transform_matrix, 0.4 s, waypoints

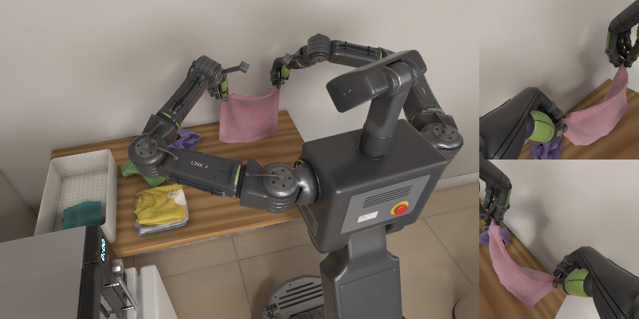R 523 26 1186, 9 16 -98, 95 27 13, 1, tips 13 46 125, 21 63 125, 4 60 127, -12 54 122, -28 56 109. L 521 219 1187, 10 -17 -98, -96 24 -13, 0, tips 14 -38 125, 19 -53 126, 3 -50 126, -13 -48 122, -28 -49 109. Base. Camera -444 442 1863, 68 -19 -71, -29 -95 -3
right matrix: -0.287 0.953 0.092 0.523 0.949 0.270 0.162 0.026 0.130 0.134 -0.982 1.186; gripper: 0.001; thumb: 0.013 0.046 0.125; index: 0.021 0.063 0.125; middle: 0.004 0.060 0.127; ring: -0.012 0.054 0.122; little: -0.028 0.056 0.109
left matrix: -0.255 -0.962 0.095 0.521 -0.957 0.237 -0.170 0.219 0.141 -0.135 -0.981 1.187; gripper: 0.000; thumb: 0.014 -0.038 0.125; index: 0.019 -0.053 0.126; middle: 0.003 -0.050 0.126; ring: -0.013 -0.048 0.122; little: -0.028 -0.049 0.109
base: 0.000 0.000 0.000

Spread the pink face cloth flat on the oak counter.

right matrix: -0.302 0.949 0.090 0.554 0.945 0.285 0.162 0.016 0.128 0.134 -0.983 1.185; gripper: 0.000; thumb: 0.017 0.067 0.116; index: 0.020 0.054 0.122; middle: 0.005 0.049 0.123; ring: -0.012 0.055 0.122; little: -0.028 0.057 0.109
left matrix: -0.255 -0.962 0.095 0.553 -0.957 0.236 -0.170 0.221 0.141 -0.135 -0.981 1.186; thumb: 0.018 -0.062 0.115; index: 0.019 -0.038 0.120; middle: 0.004 -0.040 0.122; ring: -0.013 -0.047 0.122
base: 0.001 0.000 0.000
